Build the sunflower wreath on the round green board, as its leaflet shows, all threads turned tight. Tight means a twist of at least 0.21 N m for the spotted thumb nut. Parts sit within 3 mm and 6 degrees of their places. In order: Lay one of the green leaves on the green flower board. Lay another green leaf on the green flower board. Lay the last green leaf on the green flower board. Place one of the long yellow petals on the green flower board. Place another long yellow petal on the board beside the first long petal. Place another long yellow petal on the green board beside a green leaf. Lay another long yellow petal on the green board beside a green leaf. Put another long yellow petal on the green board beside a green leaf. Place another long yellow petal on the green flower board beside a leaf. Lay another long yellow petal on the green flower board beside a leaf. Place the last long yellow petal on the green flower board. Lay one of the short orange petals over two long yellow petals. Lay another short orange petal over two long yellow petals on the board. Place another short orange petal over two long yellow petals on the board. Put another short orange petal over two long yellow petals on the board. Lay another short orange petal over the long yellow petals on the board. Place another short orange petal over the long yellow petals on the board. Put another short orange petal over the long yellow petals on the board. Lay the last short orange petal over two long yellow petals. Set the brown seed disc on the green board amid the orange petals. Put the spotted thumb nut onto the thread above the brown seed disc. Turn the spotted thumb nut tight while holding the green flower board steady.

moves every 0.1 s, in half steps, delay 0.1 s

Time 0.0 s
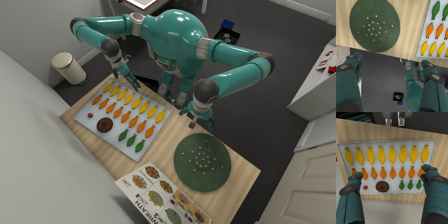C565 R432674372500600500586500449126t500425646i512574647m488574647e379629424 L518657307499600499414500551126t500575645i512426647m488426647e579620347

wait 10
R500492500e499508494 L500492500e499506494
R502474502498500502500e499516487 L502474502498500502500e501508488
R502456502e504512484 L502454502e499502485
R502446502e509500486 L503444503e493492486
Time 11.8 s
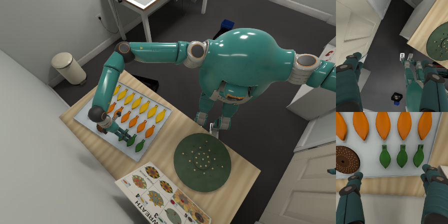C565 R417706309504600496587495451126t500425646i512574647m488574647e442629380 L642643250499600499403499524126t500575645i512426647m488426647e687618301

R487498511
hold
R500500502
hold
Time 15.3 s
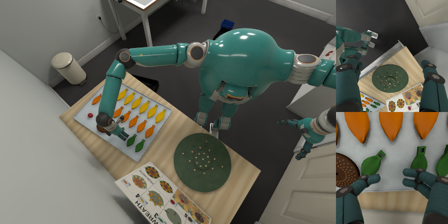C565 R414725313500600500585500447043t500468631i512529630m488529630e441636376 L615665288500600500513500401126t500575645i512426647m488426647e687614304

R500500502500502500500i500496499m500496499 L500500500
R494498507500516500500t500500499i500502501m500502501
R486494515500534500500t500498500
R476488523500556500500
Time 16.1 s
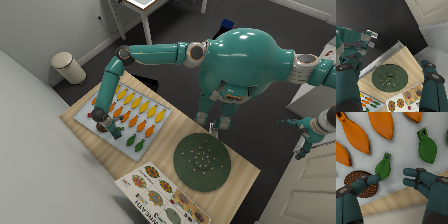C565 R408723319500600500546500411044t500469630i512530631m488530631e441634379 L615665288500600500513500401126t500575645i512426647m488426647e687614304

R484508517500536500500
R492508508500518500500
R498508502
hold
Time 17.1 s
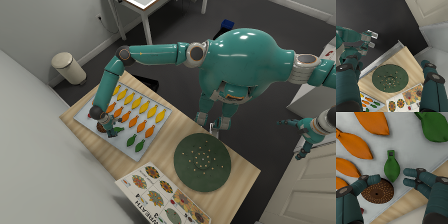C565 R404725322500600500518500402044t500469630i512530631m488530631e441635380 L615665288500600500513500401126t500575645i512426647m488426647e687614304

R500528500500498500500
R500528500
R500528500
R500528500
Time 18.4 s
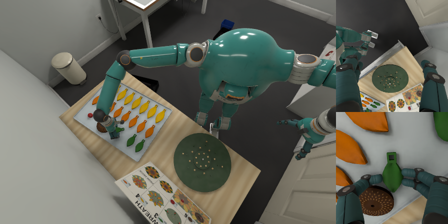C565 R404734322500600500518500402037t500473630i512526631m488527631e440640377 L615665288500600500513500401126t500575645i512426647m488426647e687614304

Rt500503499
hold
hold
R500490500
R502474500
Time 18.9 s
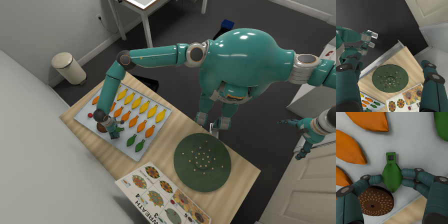C565 R404734322500600500518500402037t500473629i512526630m488527630e440640377 L615665288500600500513500401126t500575645i512426647m488426647e687614304

R513456499i500498500
R531448499500494500500t500502500m500497500
R558450497500466500500i500498500
R585460497500432500500t500503499m500497499
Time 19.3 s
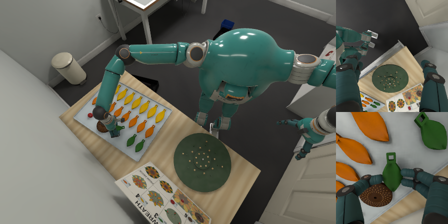C565 R409725322500600500523500403034t500474629i512525630m488526631e441635381 L614665288500600500513500401126t500575645i512426647m488426647e687614304

R602476495500408498500
R610490494502398498500i500498499
R614498493502394498500
R614500495500394498500
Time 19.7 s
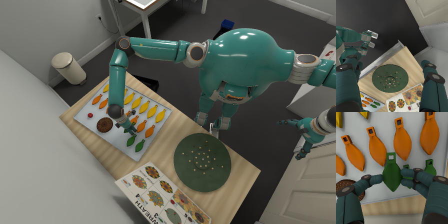C565 R431720321499600500580501439034t500474629i512524630m488525631e441629387 L615665288500600500513500401126t500575645i512426647m488426647e687614304

R614500495500394498500
R614502495500394498500
R614502493500392498500
R612502495500394498500e501504467
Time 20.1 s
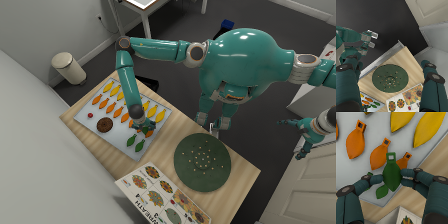C565 R455720320500600500599500515034t500474629i512524630m488525630e441629387 L615665288500600500513500401126t500575645i512426647m488426647e687614304

R612500495500394498500e499512459
R614498493500392500500e499520449
R613502497502394500500e504526437
R614502495500394498500e511528427
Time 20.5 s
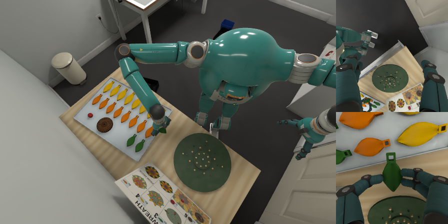C565 R480720319500600500559500581034t500474629i512524630m488525630e441631379 L614665288500600500513500401126t500575645i512426647m488426647e687613304

R614500493500394498500e514526419
R616502494500392498500
R614502495500394498500
R612502493500394498500
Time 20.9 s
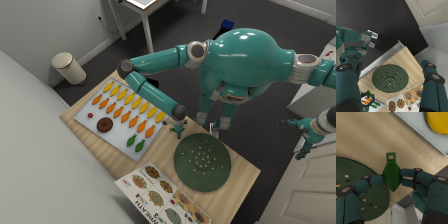C565 R504721318500600500483500599034t500474629i512524630m488525630e444638361 L614665288500600500513500401126t500575645i512426647m488426647e687614304

R612510495500394500500e555532394
R612518495500396500500e568530392
R604520495500404498500e571530405
R589520496500418498500e569528423
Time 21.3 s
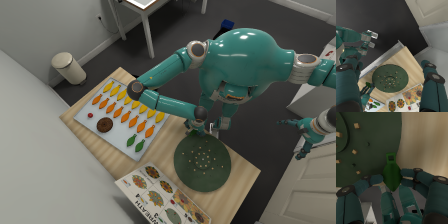C565 R528723317500600500419500559034t500474629i512524630m488525630e456645339 L615665288500600500513500401126t500575645i512426647m488426647e687613304

R566518497500450500500
R546516498
R523514499
R508510500
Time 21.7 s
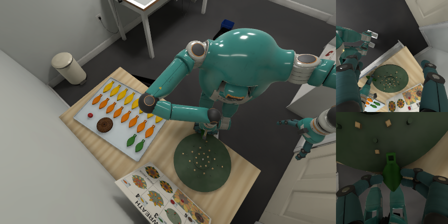C565 R541727317500600500405499531034t500474629i512524630m488525630e468650326 L615665288500600500513500401126t500575645i512426647m488426647e687613304

hold
hold
R498500500
hold
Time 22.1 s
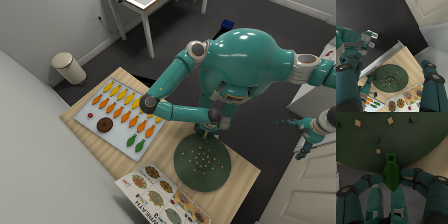C565 R541728317500600500405500532034t500474629i512524630m488525630e469651325 L614665288500600500513500401126t500575645i512426647m488426647e687613304

hold
hold
R512502491502500498500
R525504479507500497500
R528506478509500498500
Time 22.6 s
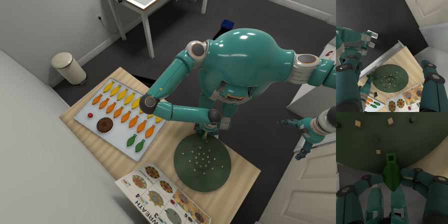C565 R542728316500600501405500532034t500474629i512524630m488525630e469651325 L614665288500600500513500401126t500575645i512426647m488426647e687613304

R520506484507500497500
R510508494
R502512500
R500510502
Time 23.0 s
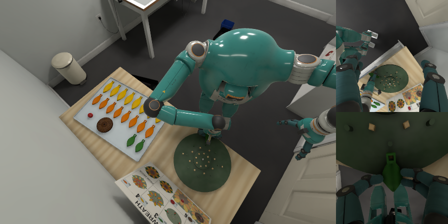C565 R547729313502600506405500532034t500474629i512524630m488525630e473653322 L615665288500600500513500401126t500575645i512426647m488426647e687613304

R498506498
R500506498
R502506498
R502504500
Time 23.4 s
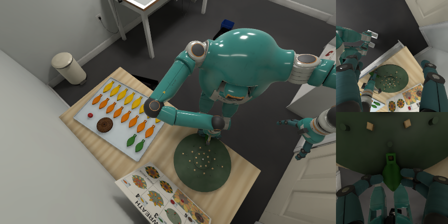C565 R547731313502600506405500532034t500474629i512524630m488525630e473654322 L615665288500600500513500401126t500575645i512426647m488426647e687613304

R500504500
hold
R500502500
hold
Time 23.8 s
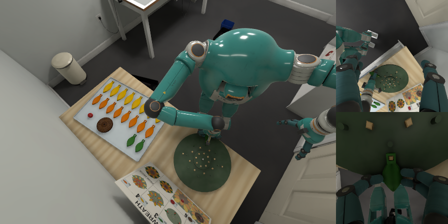C565 R547732313502600506405500532034t500474629i512524630m488525630e474655322 L615665288500600500513500401126t500575645i512426647m488426647e687613304

hold
Rt500502499i500499500m500499500
Rt500501500i500500501m500499500
Rt500498500i500502500m500502500
Rt500497500i500503500m500503500
Rt500496500i500504500m500504500
Rt500497500
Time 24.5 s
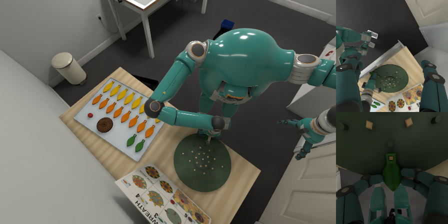C565 R547732313502600506405500532037t500472629i512526630m488527631e474655322 L615665288500600500513500401126t500575645i512426647m488426647e687613304

Ri500502500
hold
Ri500501500
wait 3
R500486502493500503500
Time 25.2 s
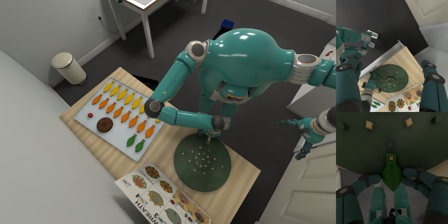C565 R547732313502600506405500532043t500469629i512529630m488530631e474655322 L615665288500600500513500401126t500575645i512426647m488426647e687613304

R498472502489500504500
R488458499491500502500
R472450498498506502500
R442454495500536502500e450456538
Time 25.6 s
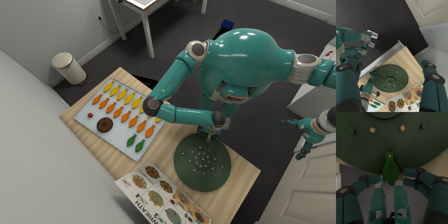C565 R545725313500600500405500532043t500469629i512529630m488530631e473652322 L615665288500600500513500401126t500575645i512426647m488426647e687613304

R411466494500570500500e430460564
R393480494500592500500
R382492494500602500500
R381498491500606500500
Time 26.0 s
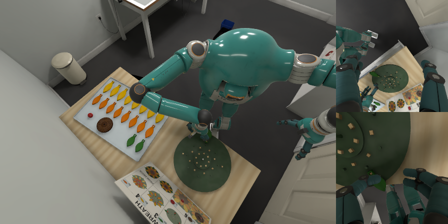C565 R526719311500600500435500576043t500469629i512529630m488530631e459644335 L614665288500600500513500401126t500575645i512426647m488426647e687613304

R381500491500606500500
R381500491500606500500e458472587
R382500494502606502500e468470577
R381500491500606502500e475476574
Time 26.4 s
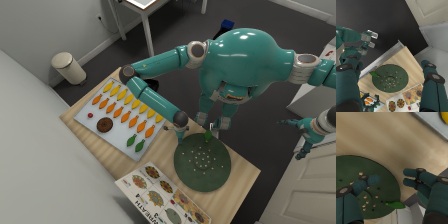C565 R500719309501600500508500600043t500469629i512529630m488530631e447639355 L614665288500600500513500401126t500575645i512426647m488426647e687613304

R381498491500606502500e480480567
R379500493500606500500e487482557
R381502493500606500500e492486545
R381500491500606502500e493490537
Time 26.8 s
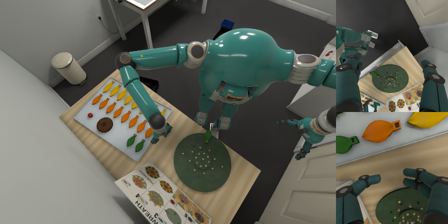C565 R474719308501600500577500564043t500469629i512529630m488530631e442635369 L614665288500600500513500401126t500575645i512426647m488426647e687614304

R383502492500604502500e497494524
R382512494500606500500e498500516
R383512492500604502500
R395520494500594502500
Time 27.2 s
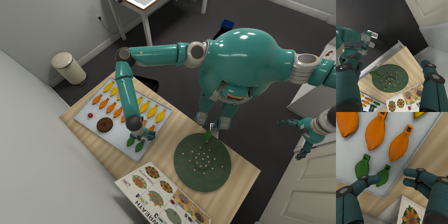C565 R449720306501600500600499490043t500469629i512529630m488530631e441633375 L615664288500600499513499401126t500575645i512426647m488426647e687613304

R409526494500580500500
R431518495500548502500
R453516498500520502500
R478512499
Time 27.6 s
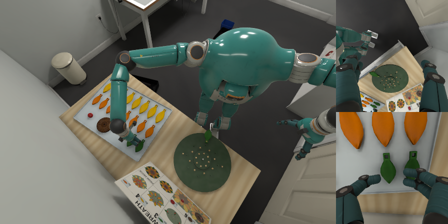C565 R432724304500600500584500445043t500469629i512529630m488530631e441636373 L614665288500600500513500401126t500575645i512426647m488426647e687613304

R492508498
hold
R500502500500500500500
hold
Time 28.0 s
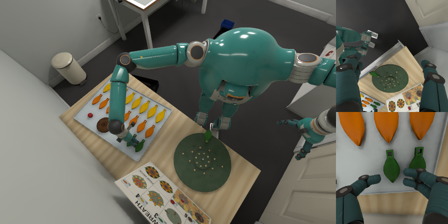C565 R429726304500600500583500444043t500469629i512529630m488530631e441638372 L615665288500600500513500401126t500575645i512426647m488426647e687613304

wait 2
R502512500500496500500
R500522502500494500500
R500528502500494500500
R500528502
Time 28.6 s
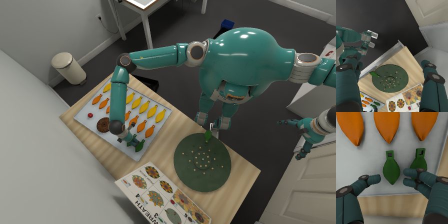C565 R430728304500600500584500446043t500469629i512529630m488530631e441639372 L615665288500600500513500401126t500575645i512426647m488426647e687613304

R500526502
R500522500
R500514500
hold
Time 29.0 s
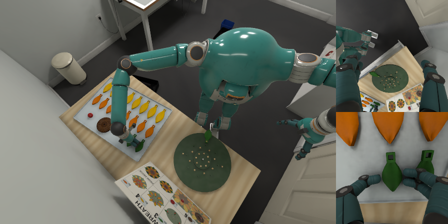C565 R430734305500600500585500447043t500469629i512529630m488530631e442641371 L615665288500600500513500401126t500575645i512426647m488426647e687613304

hold
Rt500506500i500495500m500495500
hold
hold
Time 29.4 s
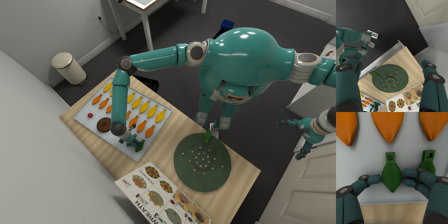C565 R430734304501600499585499447041t500471629i512529630m488529630e442642371 L615665288500600500513500401126t500575645i512426647m488426647e687613304

Rt500498500i500495500m500501500
Rt500499500i500499500m500499500
Rt500502499i500498499m500497499
Ri500499499
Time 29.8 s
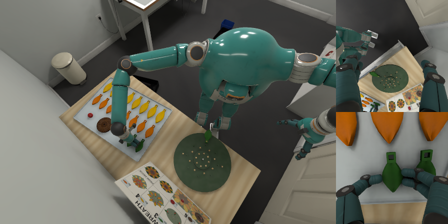C565 R430734304501600499585499448038t500472629i512526631m488528631e442642371 L615665288500600500513500401126t500575645i512426647m488426647e687613304

Rt500503499i500498499m500497499
Ri500498500
hold
hold
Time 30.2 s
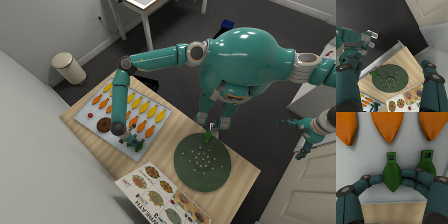C565 R430734304501600499585499448036t500473629i512526630m488527630e442642371 L615665288500600500513500401126t500575645i512426647m488426647e687613304

R500492502m500497500
R502478500
R513458495t500502500i500498500m500497500
R531448489500496500500
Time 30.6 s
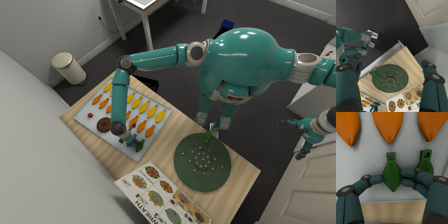C565 R430732305500600500585500447035t500474629i512525630m488526630e441641371 L614665288500600500513500401126t500575645i512426647m488426647e687613304

R563450477500484500500t500503499i500498499
R593460468502468500500m500497499e505484479
R618478461502458500500i500498499e508492463
R629492458500452500500
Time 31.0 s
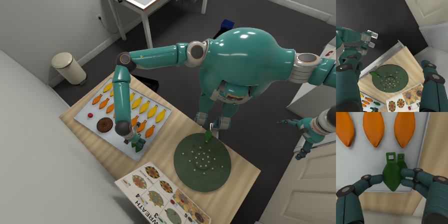C565 R442722300500600500591500458034t500474629i512525630m488525631e442636370 L614665288500600500513500401126t500575645i512426647m488426647e687613304

R632496454500448500500
R633504457500448498500
R632502454500448498500
R633500455500448498500e538518416
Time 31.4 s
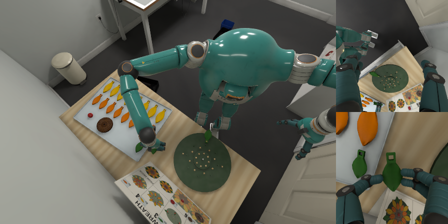C565 R470721291499600500600500494034t500474629i512525630m488525631e445639358 L615665288500600500513500401126t500575645i512426647m488426647e687613304

R631500456500450500500e546514414
R633500457500448500500e555518412
R633500455500448498500e565518412
R633502455500448498500
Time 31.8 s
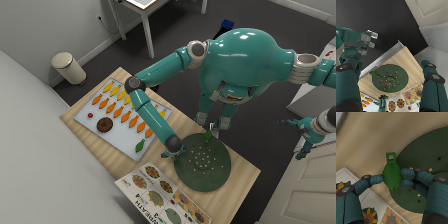C565 R499720282499600500595501532034t500474629i512525630m488525631e455643340 L615665288500600500513500401126t500575645i512426647m488426647e687613304

R629490456498450500500
R631484458498450500500
R629488458500450500500
R629500458500450500500
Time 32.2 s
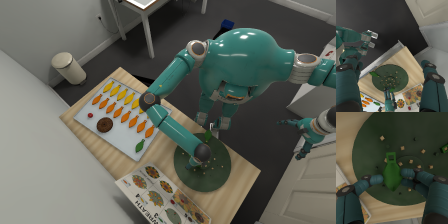C565 R527719272500600500576500565034t500474629i512525630m488525631e472646322 L614665288500600500513500401126t500575645i512426647m488426647e687613304

R627518457500452498500
R622532460498454498500
R611532464498458500500
R598526467498464502500
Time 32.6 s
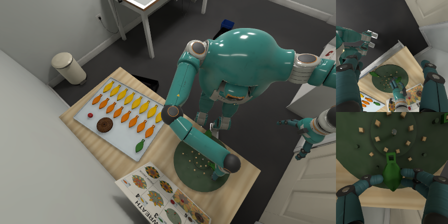C565 R554722264500600501548499588034t500474629i512525630m488525631e496650310 L615665288500600500513500401126t500575645i512426647m488426647e687613304

R573520476498478500500
R547518484
R523512491498498500500
R507510497
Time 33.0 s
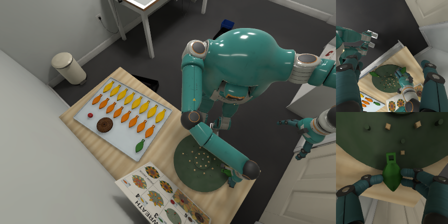C565 R571727258500600500532500595034t500474629i512525630m488525631e515654307 L615665288500600500513500401126t500575645i512426647m488426647e687613304

hold
hold
hold
hold
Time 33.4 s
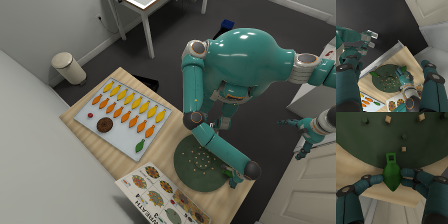C565 R572728258500600500531500595034t500474629i512525630m488525631e516655307 L615665288500600500513500401126t500575645i512426647m488426647e687613304

hold
R498502518499500496500
R496504534499500494500
R494506534499500494500
R497506524499500494500
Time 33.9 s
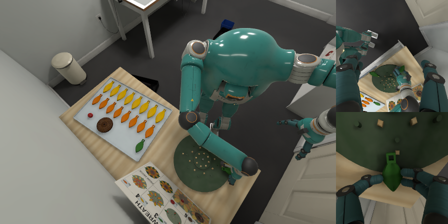C565 R571728263503600499531500595034t500474629i512525630m488525631e511655307 L614665288500600500513500401126t500575645i512426647m488426647e687613304

R501508515
R501510504
R502510502
R498508502
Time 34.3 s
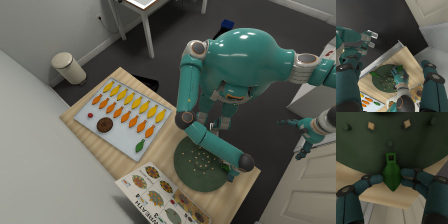C565 R571730265505600498531500595034t500474629i512525630m488525631e508656308 L615665288500600500513500401126t500575645i512426647m488426647e687613304

R498506500
R498506498
hold
R500504500
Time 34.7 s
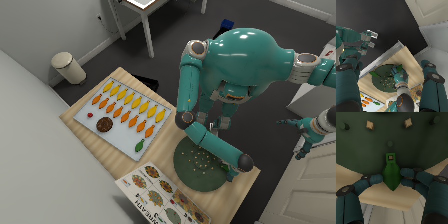C565 R571732265505600499531500595034t500474629i512524630m488525631e508657308 L615665288500600500513500401126t500575645i512426647m488426647e687613304

hold
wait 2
Rt500502500i500499500m500499500
Rt500500499i500499500m500499500
Rt500498500i500502500m500502500
